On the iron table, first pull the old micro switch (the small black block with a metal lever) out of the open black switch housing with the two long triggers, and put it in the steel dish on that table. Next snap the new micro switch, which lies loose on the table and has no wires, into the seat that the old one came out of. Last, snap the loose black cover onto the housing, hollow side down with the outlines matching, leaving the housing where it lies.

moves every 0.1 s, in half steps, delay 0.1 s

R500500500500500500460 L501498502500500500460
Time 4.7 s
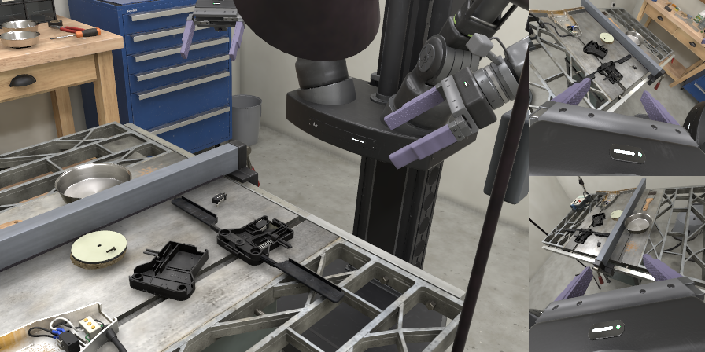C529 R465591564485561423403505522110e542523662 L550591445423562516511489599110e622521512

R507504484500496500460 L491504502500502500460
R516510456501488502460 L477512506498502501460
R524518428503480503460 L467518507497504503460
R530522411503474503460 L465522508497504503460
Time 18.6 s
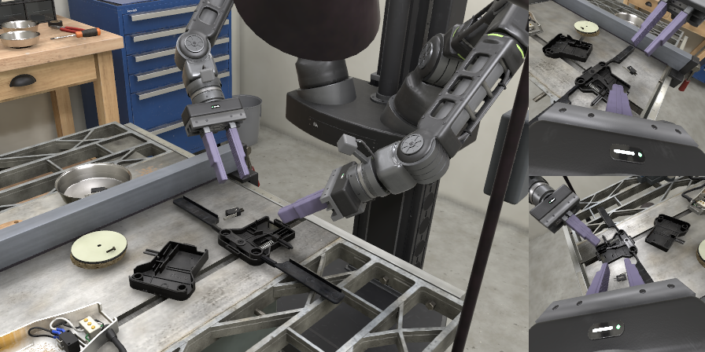C529 R487626471534571438413500451034e494532578 L509633455422557524529500596000e611543485

R503542503500498500500
R500522503
hold
R500498503
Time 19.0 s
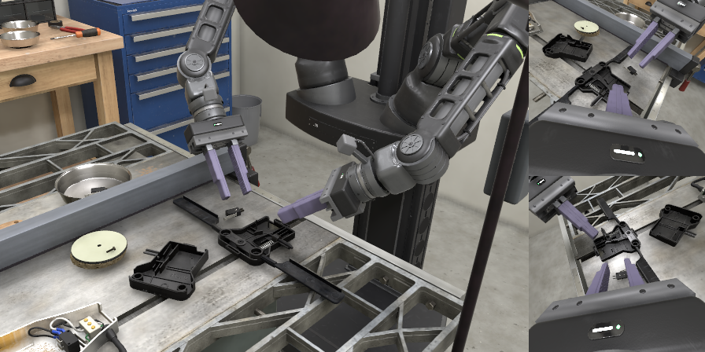C529 R488632471535571439413500451034e492535576 L509633455422557524529500596000e611543485

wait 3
R498498504
R497496503 L498498504
R497496503
hold
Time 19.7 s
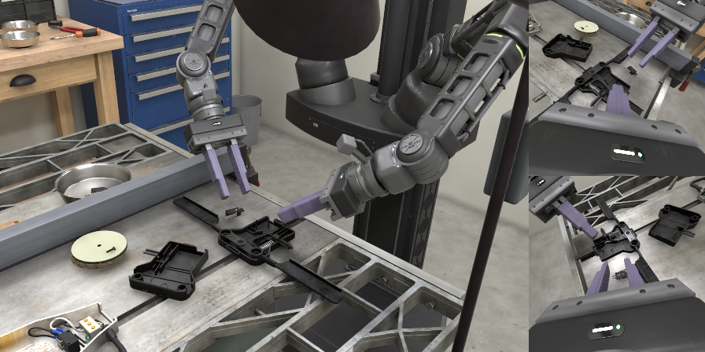C529 R487632471535571439413500451034e492535576 L508633455422557524529500596000e611543485

hold
R500514503500496500500
R498530504500494500500
R498530504500494500500
R500522503
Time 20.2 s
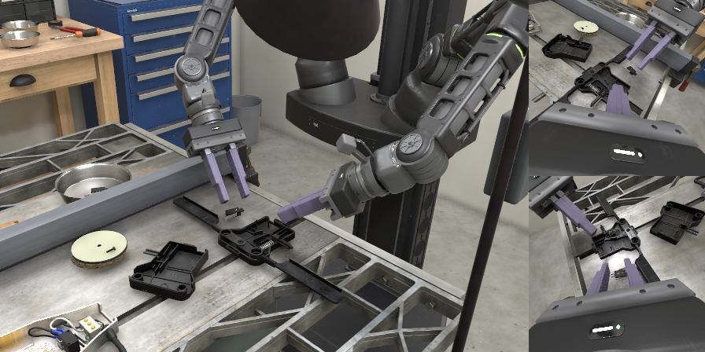C529 R487637472537571440415500448034e490538574 L508633455422557524529500596000e611543485

R500518503
R500512503
R500506503
hold
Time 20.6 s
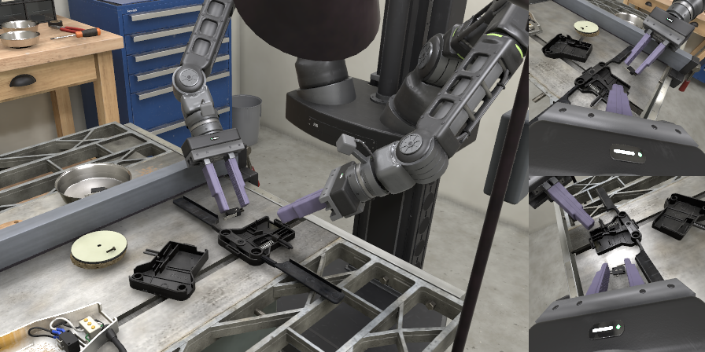C529 R487640472537571440415500447034e489540574 L508633455422557524529500596000e611543485

hold
hold
R501498502499500498466
hold
R500498503
